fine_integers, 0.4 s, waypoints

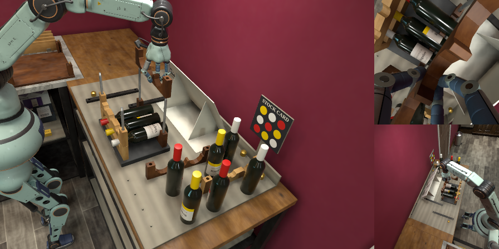R 532 -260 311, -2 5 -100, 100 6 -1, 12, tips 0 -25 146, 2 6 145, -8 6 143. Base. Camera 112 -1079 868, 45 61 -65, 85 -51 11
53220,-26027,31072,-21206,-22534,-393,1174,0,-2523,14578,162,624,14502,-777,619,14274,0,0,0

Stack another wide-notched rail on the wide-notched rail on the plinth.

53234,-26028,19705,-21209,-22538,-401,2779,0,765,12651,-2999,-1759,10906,2117,-1239,11513,-1,-3,0
